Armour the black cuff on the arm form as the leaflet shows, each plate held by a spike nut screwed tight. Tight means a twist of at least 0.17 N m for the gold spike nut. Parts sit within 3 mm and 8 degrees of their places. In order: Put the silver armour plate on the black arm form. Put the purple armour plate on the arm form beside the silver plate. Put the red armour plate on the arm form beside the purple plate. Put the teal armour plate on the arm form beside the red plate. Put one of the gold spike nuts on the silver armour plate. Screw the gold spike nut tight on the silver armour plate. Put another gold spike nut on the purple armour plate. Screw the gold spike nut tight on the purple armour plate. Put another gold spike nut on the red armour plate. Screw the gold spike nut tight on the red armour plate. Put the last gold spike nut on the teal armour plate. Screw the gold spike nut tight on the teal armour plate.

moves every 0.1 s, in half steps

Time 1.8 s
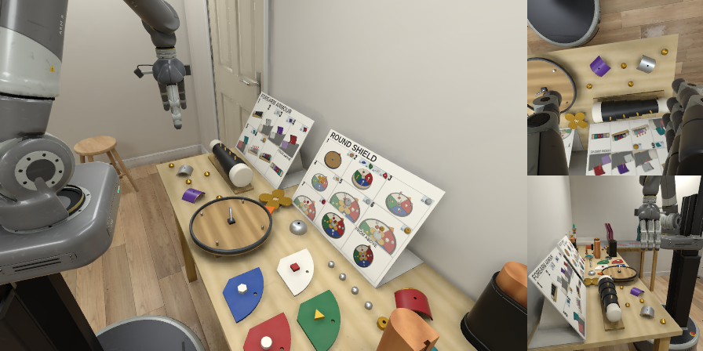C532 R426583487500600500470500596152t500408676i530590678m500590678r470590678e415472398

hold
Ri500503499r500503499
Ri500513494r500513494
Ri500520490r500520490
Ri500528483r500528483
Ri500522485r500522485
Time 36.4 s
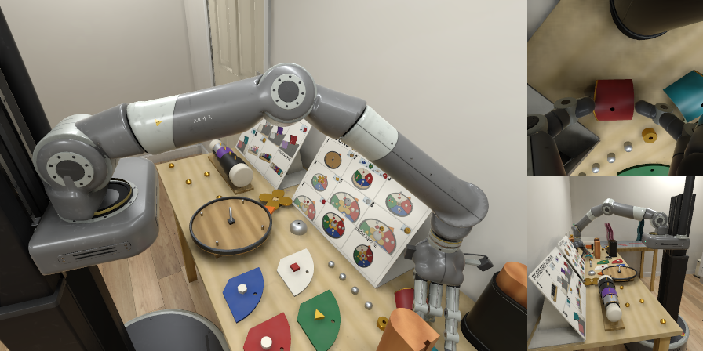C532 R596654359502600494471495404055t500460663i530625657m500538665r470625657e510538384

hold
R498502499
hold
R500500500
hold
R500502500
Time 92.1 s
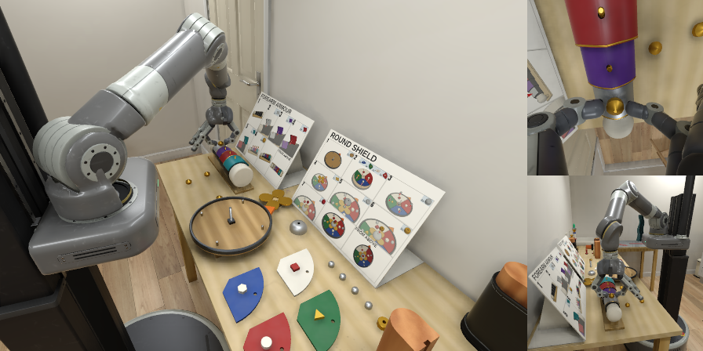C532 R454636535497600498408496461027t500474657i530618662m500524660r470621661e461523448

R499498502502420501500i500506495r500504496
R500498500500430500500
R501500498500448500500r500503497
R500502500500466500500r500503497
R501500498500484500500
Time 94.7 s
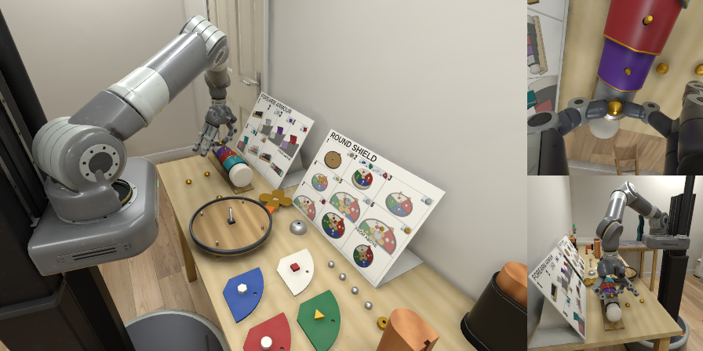C532 R454636535497600498425497433017t500479657i530606671m500519659r470608670e462524448

R497512503500530500500
R498512504498520499500
R499512502498516499500
R499512502500516500500
R499512502500516500500
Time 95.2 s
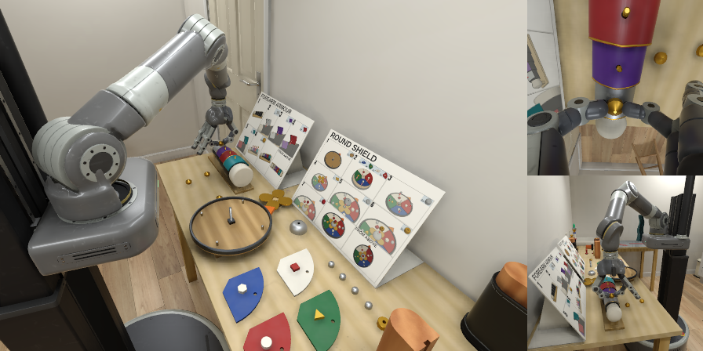C532 R454636535497600499413497451017t500479656i530606671m500519659r470608670e461524448

R499512502500516500500
R498512504500526500500e504508502
R498512504499538502500e501506503
R499512502497542501500e494502504
R500512500498542499500e494500504
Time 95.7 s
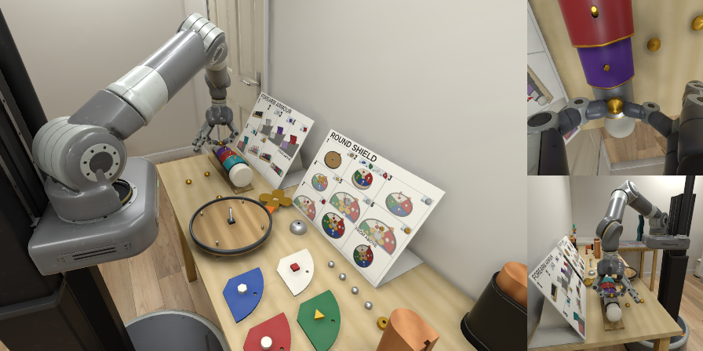C532 R454636536496600499402496478017t500479656i530606671m500519659r470608670e461523448

R500512500500542500500
R499512497500540500500
R500512496498526499500
hold
hold
R500506496t500509496i500501499m500483493
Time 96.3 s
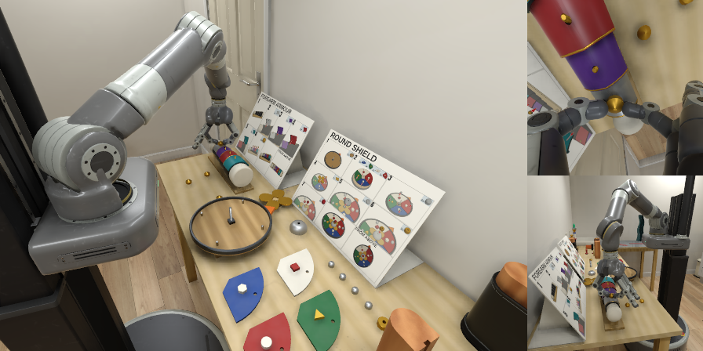C532 R454636536497600500400497500017t500479657i530606672m500519659r470608670e460522448

R500502496t500503499i500501500m500494498
R500500496t500499500m500501500
Rt500498500i500502499m500502500
R500502496t500497500m500503500
Rt500497500i500499501
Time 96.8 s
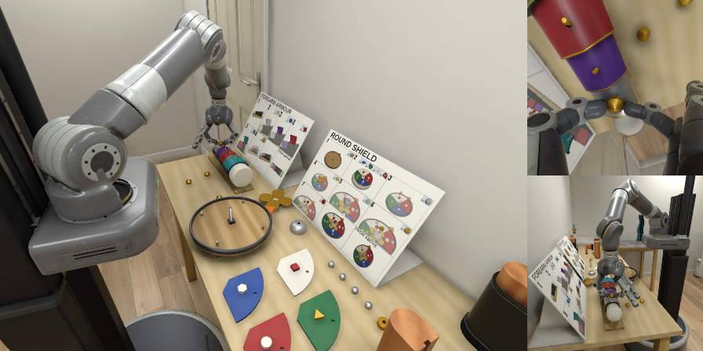C532 R454636536497600500400497501022t500476657i530607671m500522659r470608670e460522448

Ri500499500
hold
R500500500500496500500i500508494m500501500r500507495
R500500500500470500500i500512492r500508494
R501500498500440500500t500499501i500520485r500508494
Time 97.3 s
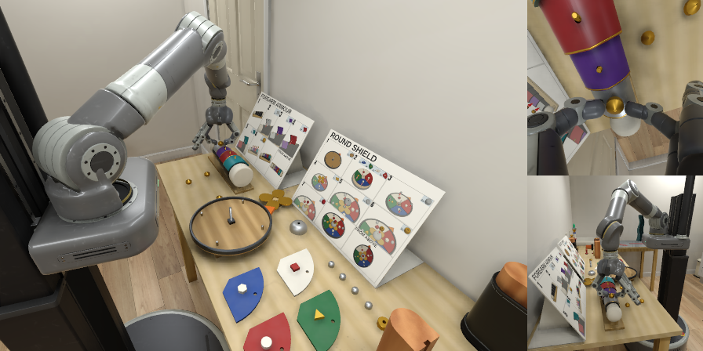C532 R454636535497600499401497484026t500474657i530609669m500523660r470614666e460522448

R501500498500422500500i500515489m500501501r500507494
R500500500500414500500i500508494r500509493
R499500502500420500500i500505496
R500500500500430500500i500505495r500505495
R499500497500448500500
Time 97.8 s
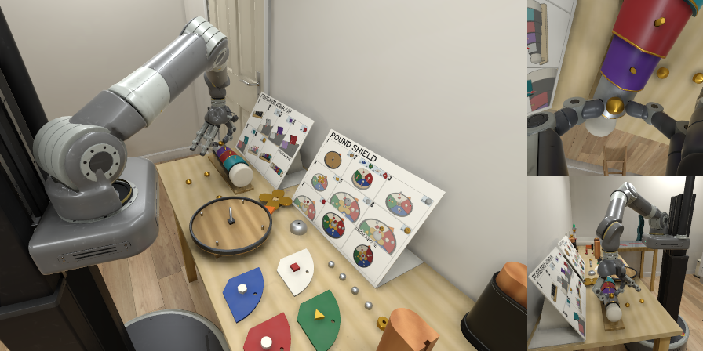C532 R454636535498600497437496422027t500473658i530621661m500524660r470623658e462525448

R501500498500466500500i500504496
R500500500500484500500i500505496
Rr500501500
hold
hold
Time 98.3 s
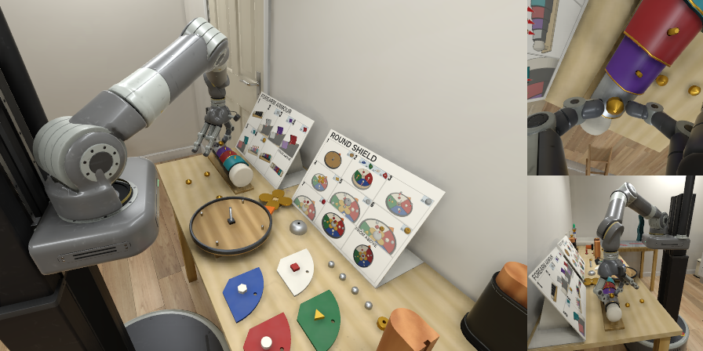C532 R454636535498600497446496416027t500473658i530624657m500524660r470626656e462525448

R501498498
hold
R501498498
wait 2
Rt500504500m500495500
Rt500505500
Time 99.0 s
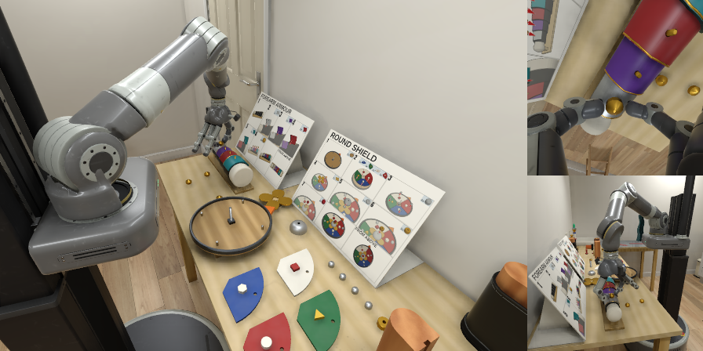C532 R454636535498600497446496416026t500474658i530625657m500523660r470625657e463525448

Rm500495500
Rt500499500m500499499
Rt500504497i500497502m500491495r500498502
Rt500509495i500494505m500483491r500494505
Rt500513493i500493506m500478488r500491508
Ri500492506r500492507
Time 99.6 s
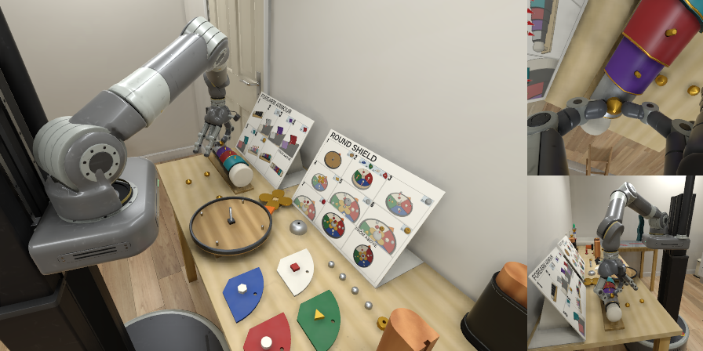C532 R454636535498600497446496416018t500477657i530620661m500518659r470620662e463525448

Rt500514494i500492506m500479489r500492506
Ri500492506r500492506
Rt500514493i500492505
Ri500492505m500478488r500498501
R500504500500508500500i500492505
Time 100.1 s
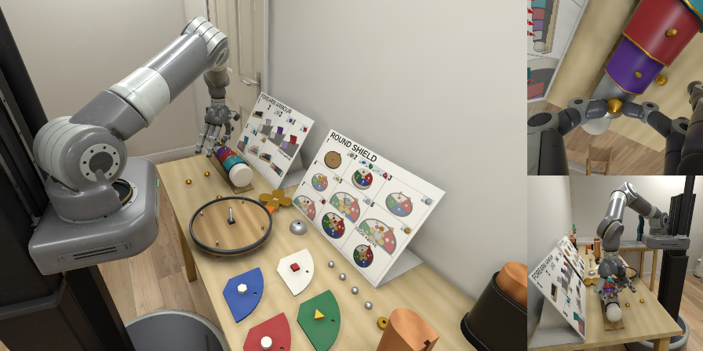C532 R454636535498600497445497416017t500478657i530607670m500518660r470608670e463525448

R500506500500516500500i500492505
R500508500500526500500t500513493i500492505r500497502
R500510500500536500500i500494503r500495503
R500512500500542500500
R500512500499544502500
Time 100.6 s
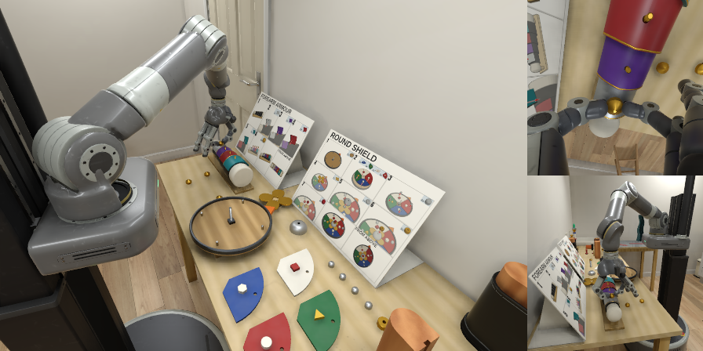C532 R454636535498600498426497433017t500478657i530597676m500519659r470604673e462524448

R500512500499542502500i500498500r500498501
R499512502500542500500e502504501
R500512500498542499500
R502512501498542499500i500499501r500498501
R503512499500544500500
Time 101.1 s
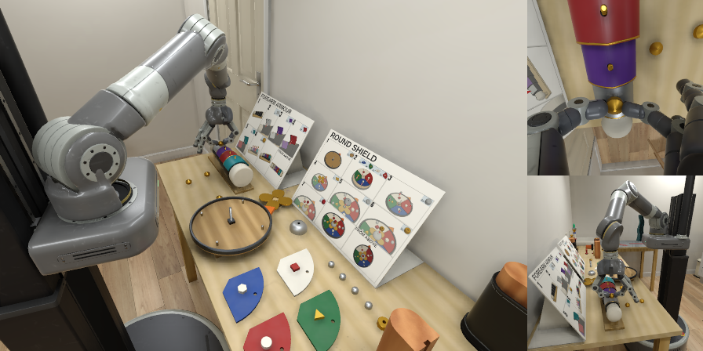C532 R454636535497600499405497470017t500478657i530595676m500519659r470601674e461524448

R501510498500544500500
R501510498500542500500
R501512498498540499500
R502512496498526499500r500498501
hold
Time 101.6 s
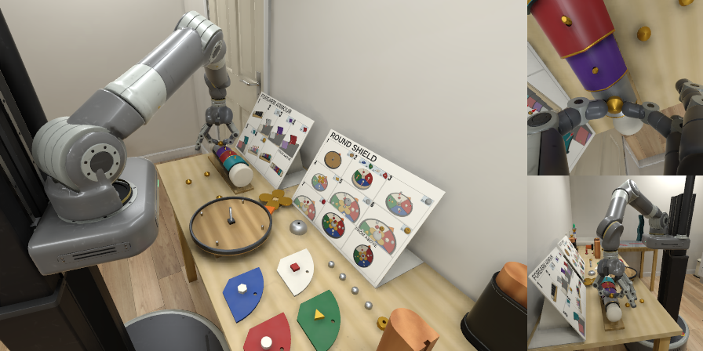C532 R454636536497600500400497500017t500478657i530594677m500519659r470600675e460522448

hold
R502506496t500510495m500483492
R502502496t500503499m500494498r500501500
R502500496t500499500m500500501
R502500496t500498500m500502500
R501500498t500496500m500502500
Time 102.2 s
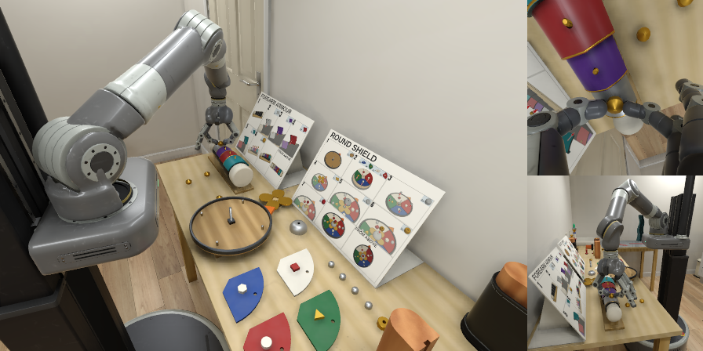C532 R454636535497600500400497501020t500477657i530594677m500521660r470601675e460521448

Rm500502499
Rt500497500
Rt500499500m500501500
R500500500500494500500m500501500
R500500500500468500500
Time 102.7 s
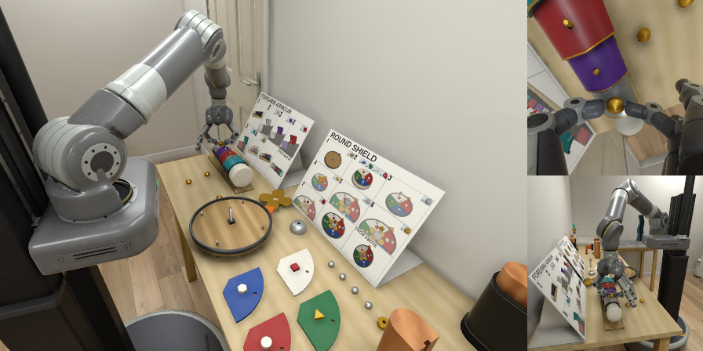C532 R454636535497600500400497499026t500474657i530594677m500523660r470600675e460521448

R500500500500440500500i500502499m500501500r500501499
R501500498500422500500i500516491m500501500r500509494
R501500498500416500500i500519489r500511493
R498500499500420500500t500500501i500519488r500518487
R500500500500430500500i500515489
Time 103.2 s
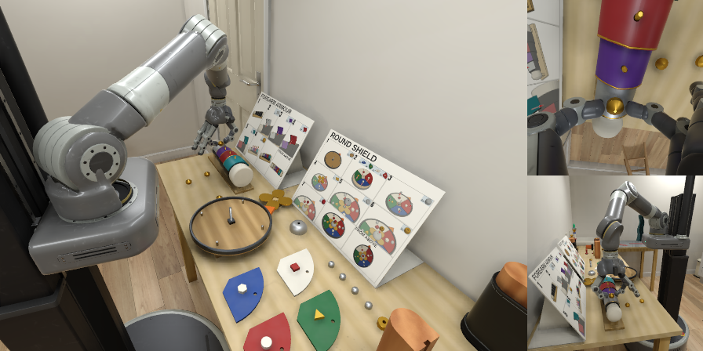C532 R454636535498600498425497434027t500474657i530612667m500524660r470611668e462524448

R500500500500448500500i500512491r500512490
R500500500500466500500r500508494
R500500500500484500500i500504497
Ri500501499
hold
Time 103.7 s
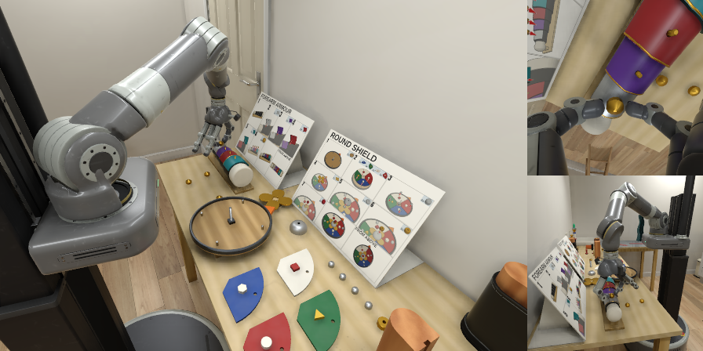C532 R454636535498600497446497416027t500474658i530624657m500524660r470625657e463525448

hold
Rt500505500m500496500
hold
Rm500496500
Rt500499500m500499500
Rt500503497i500500499m500492496r500498502
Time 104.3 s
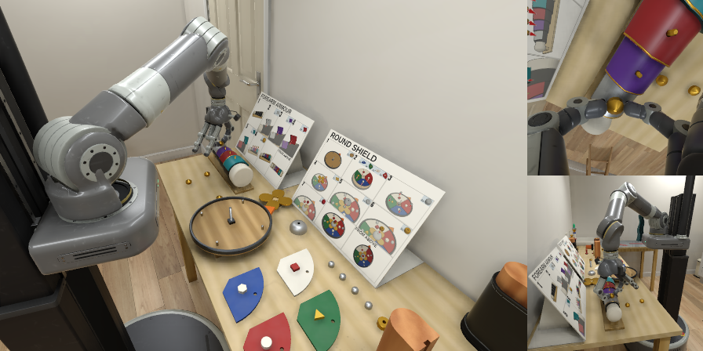C532 R454636535498600497446497416021t500477658i530622659m500521660r470625657e463525448

Rt500509495i500497503m500484492r500495505
Rt500513493i500493505m500479488r500492507
Ri500493506r500492507
Rt500513493i500492506m500480489r500492506
Rt500514493i500492505m500479489r500492506
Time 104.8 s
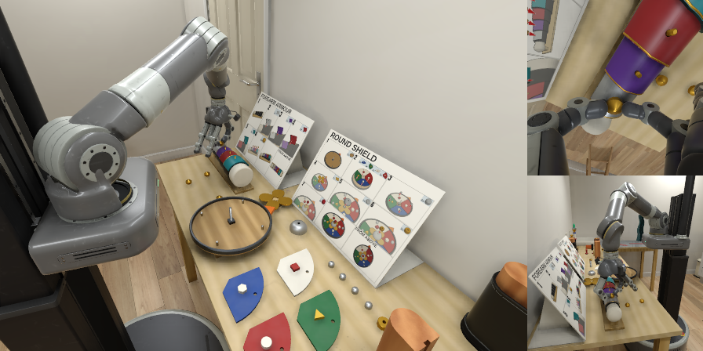C532 R454636535498600497446497416017t500478657i530613666m500519659r470615665e463525448

Ri500493505r500493505
Ri500494504r500493504
Ri500494504r500497502
R501502498500504500500i500498501r500497502
R501506498500512500500i500499500r500495503
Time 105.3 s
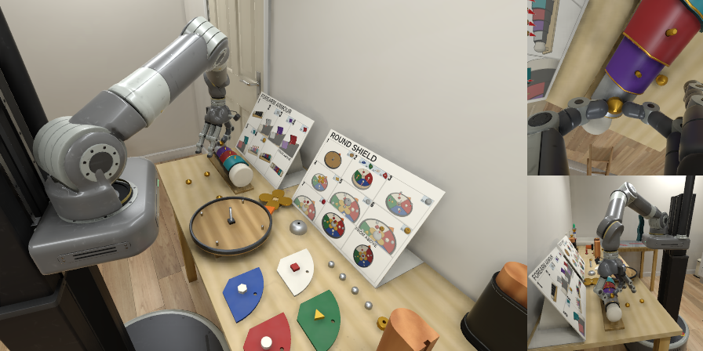C532 R454636535498600497445497417017t500479657i530604673m500519659r470607671e463525448

R501510498500522500500r500497502
R500512500500532500500i500497501
R498514499499538502500i500496502r500499500
R501514498499542502500i500495503r500500499
R501514498498536499500i500495502r500499500
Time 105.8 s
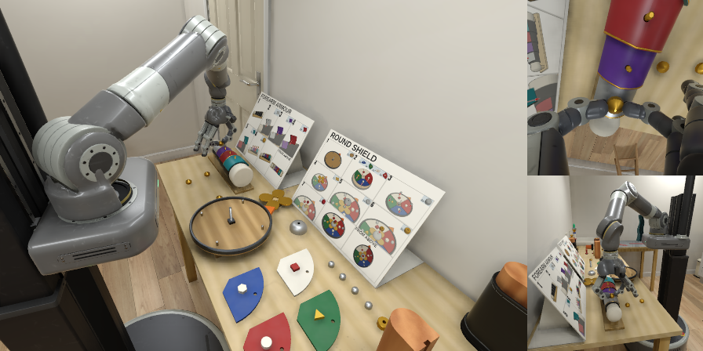C532 R454636535497600498423497436018t500479657i530600674m500520659r470603673e462524448

R499514497498526499500r500496502
R499514497500518500500r500494503e506508501
R502514496499516502500i500498501
R502514496499516502500
R499514497498516499500t500513494r500497501
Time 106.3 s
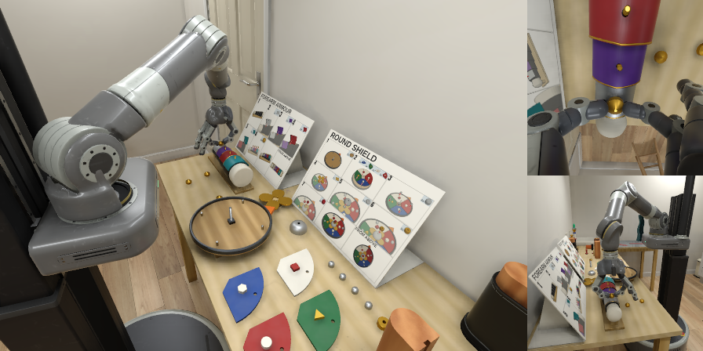C532 R454636535497600499414497450018t500479657i530596676m500520659r470598675e462524447

R499514497498520499500
R501514498497532501500
R502514496499534502500
R500514496499526502500
R500514496497518501500
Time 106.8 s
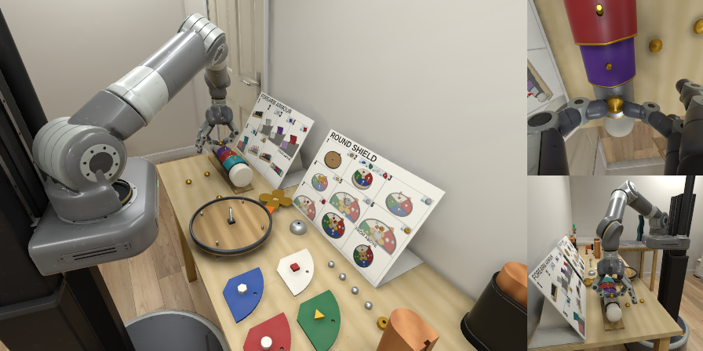C532 R454636536497600500404497472018t500479657i530595676m500520659r470595676e461523448

R500514496498516499500
R500514496500516500500
R499514497499516502500
R500514496497516501500
R500514496497516501500
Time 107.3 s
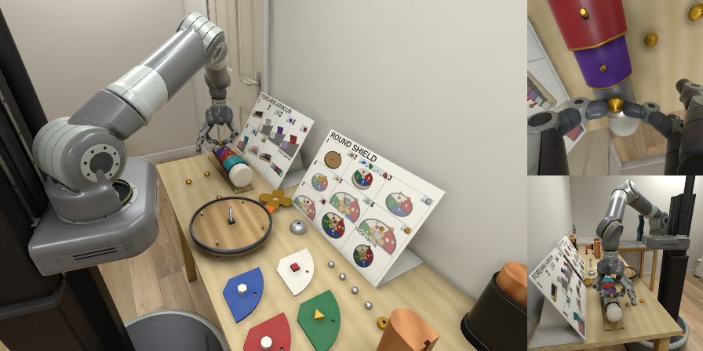C532 R454636536497600500401497485018t500479657i530595676m500520659r470595676e461523448

R500514496499516502500
R500514496499516502500
R500514496498516499500
R500514496498514499500
R500514496499512502500
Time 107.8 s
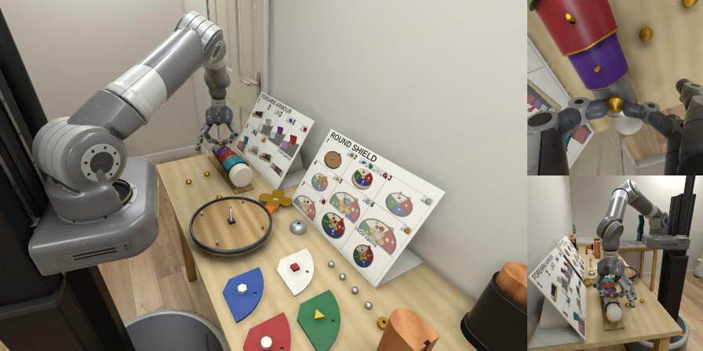C532 R454636536497600500400497497018t500479657i530595676m500520659r470595676e460522448

hold
hold
R498508495t500510496m500483492
R498504495t500503499m500494498
R498502495t500499500m500501500
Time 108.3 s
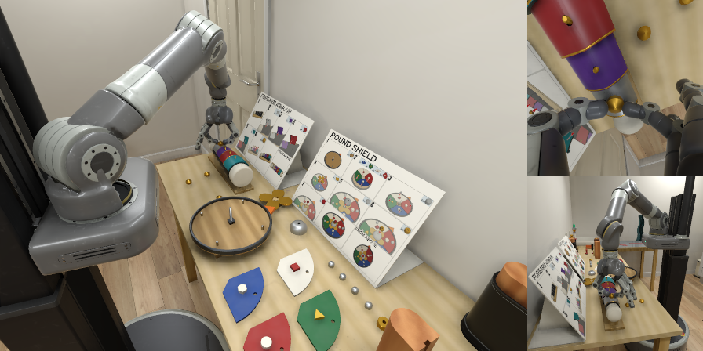C532 R454636536497600501400497500018t500479657i530595676m500519659r470595676e460522447

R500502496t500498500m500502500
Rt500497500m500503500
R499502497t500497500
Rm500502500
Rt500498500
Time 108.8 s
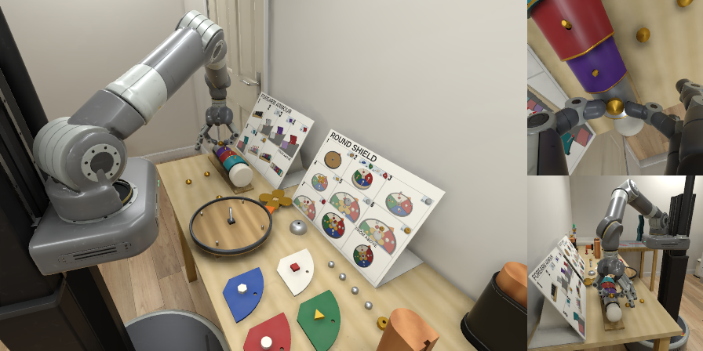C532 R454636535496600500400496501024t500475657i530595676m500523659r470595676e460522447

R500498500500496500500i500510495r500510495
R500500500500470500500i500517491r500517491
R500500500500440500500t500499501i500520488r500517490
R500500500500420500500i500516489m500501501r500516489
R500500500500414500500i500512491r500514490
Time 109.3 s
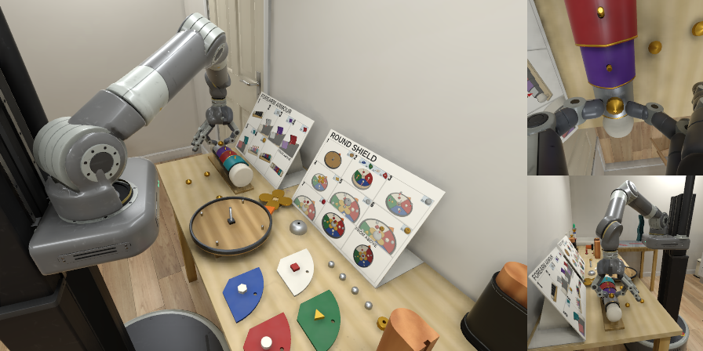C532 R454636535496600499405496470027t500474657i530613667m500524659r470611667e462523447

R501500498500420500500i500509492r500511492
R503500499501430498500i500506495
R500500500500448500500r500502498
R500500500500468500500i500504496
R500500500500484500500i500502498r500503497
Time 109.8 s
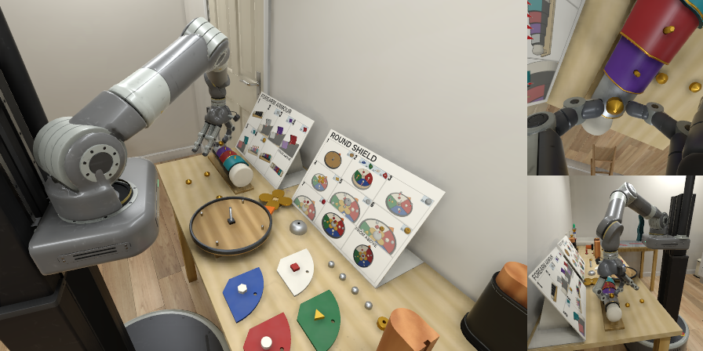C532 R454636535498600497444496417028t500473658i530624658m500524660r470622660e463525448

hold
Ri500503497
hold
Rt500504500i500503498m500496500r500503497
Rt500505500m500495500
Rm500495500
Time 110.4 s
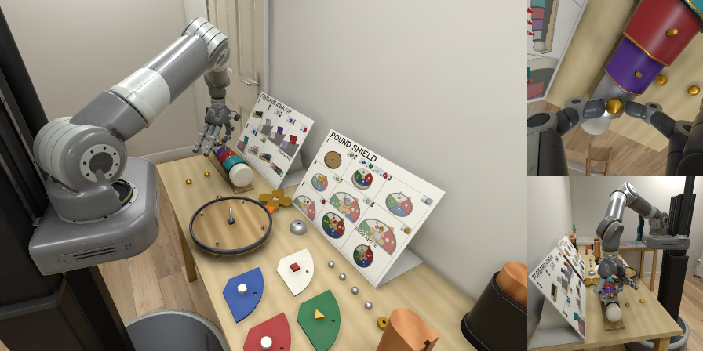C532 R454636535498600497446496416025t500475658i530623658m500523660r470622660e463525448

Rt500499500m500495500r500503497
Rt500503498i500498502m500492496r500502498
Rt500509495i500493506m500484491r500498501
Rt500514493m500479487r500495504
Ri500492506r500493505
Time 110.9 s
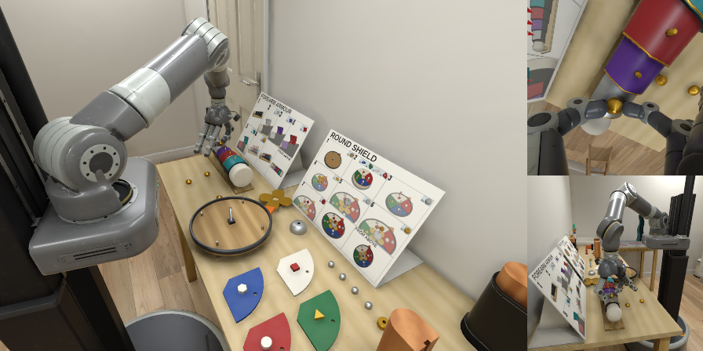C532 R454636535498600497446496416018t500478657i530618662m500519659r470614666e463525448

Rt500513493i500492506m500479488r500495504
Rt500513493i500492506m500478488r500497502
Ri500492505r500499500
Ri500492505
R500504500500508500500i500492505r500501499
